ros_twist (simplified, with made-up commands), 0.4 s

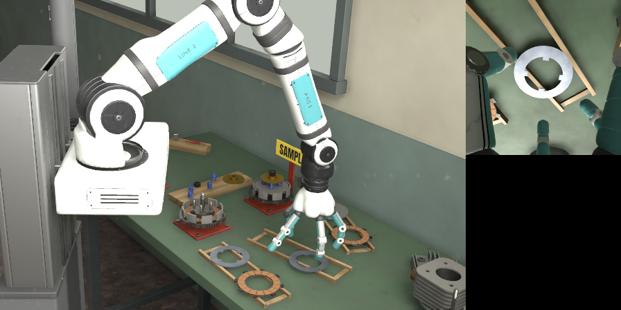R 518 173 70, 0 0 -100, 71 -70 0, 107, tips 0 -62 147, 113 -37 129, 36 50 147, -36 49 147, -112 -36 130. Base. Camera 229 -1237 904, 6 92 -39, 100 -5 4

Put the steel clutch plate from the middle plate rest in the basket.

twist: {linear: {x: 0.000, y: 0.000, z: -0.056}, angular: {x: 0.00, y: 0.00, z: 0.00}}
gripper: {position: 0.107}
thumb: {thumb_x: 0.000, thumb_y: 0.000, thumb_z: 0.000}
index: {index_x: 0.000, index_y: 0.000, index_z: 0.000}
middle: {middle_x: 0.000, middle_y: 0.000, middle_z: 0.000}
ring: {ring_x: 0.000, ring_y: 0.000, ring_z: 0.000}
little: {little_x: 0.000, little_y: 0.000, little_z: 0.000}
cmd_vel: {linear: {x: 0.000, y: 0.000}, angular: {z: 0.000}}
